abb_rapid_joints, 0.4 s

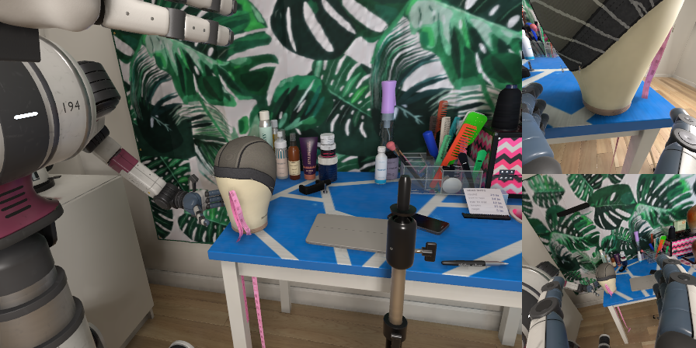R joints 144 56 47 113 26 -46 4, 461 -80 536, -3 100 -7, 98 1 -22, 126, tips 0 -75 145, 23 74 147, 0 74 147, -23 74 147. L joints 118 146 20 96 13 -50 -65, 232 493 43, 98 -16 -8, -16 -99 0, 126, tips 0 93 133, 23 -91 135, 0 -91 135, -23 -91 135. Torso joints 214. Camera 637 -337 475, -29 89 -34, 96 28 -9
T_ROB_R: MoveAbsJ [143.5,56.4,46.9,113.1,26.0,-46.4,3.9], vmax, fine, tool0;
T_ROB_R: g_MoveTo 126.1;
T_ROB_R: Set_thumb [0.0,-75.3,145.1];
T_ROB_R: Set_index [23.0,73.6,146.7];
T_ROB_R: Set_middle [0.0,73.6,146.7];
T_ROB_R: Set_ring [-23.0,73.6,146.7];
T_ROB_L: MoveAbsJ [117.8,146.2,20.5,96.2,12.5,-50.3,-64.8], vmax, fine, tool0;
T_ROB_L: g_MoveTo 126.1;
T_ROB_L: Set_thumb [0.0,92.9,133.1];
T_ROB_L: Set_index [23.0,-91.2,135.0];
T_ROB_L: Set_middle [0.0,-91.2,135.0];
T_ROB_L: Set_ring [-23.0,-91.2,135.0];
Set_torso [214.5];

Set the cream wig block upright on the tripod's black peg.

T_ROB_R: MoveAbsJ [143.6,56.4,47.0,113.1,26.0,-46.4,4.0], vmax, fine, tool0;
T_ROB_L: MoveAbsJ [119.7,143.5,18.0,96.4,16.0,-48.1,-67.4], vmax, fine, tool0;
T_ROB_L: Set_thumb [0.0,90.9,135.1];
T_ROB_L: Set_index [23.0,-90.1,136.0];
T_ROB_L: Set_middle [0.0,-90.2,136.0];
T_ROB_L: Set_ring [-23.0,-90.2,136.0];
